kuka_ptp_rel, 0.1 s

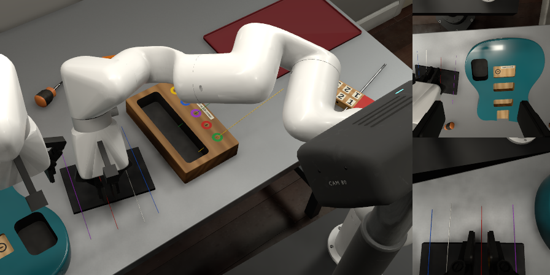R joints 55 34 -14 80 30 87 -134, 385 129 72, -47 8 -88, 18 98 0, 16. L joints 58 -45 -28 119 -20 101 -147, 338 299 288, 0 0 -100, 0 100 0, 89. Camera -248 387 1164, 47 -37 -80, -54 -84 7

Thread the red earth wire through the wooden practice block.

R: PTP_REL {A1 -0.06, A2 0.22, A3 0.07, A4 0.45, A5 0.04, A6 -0.59, A7 -0.31}
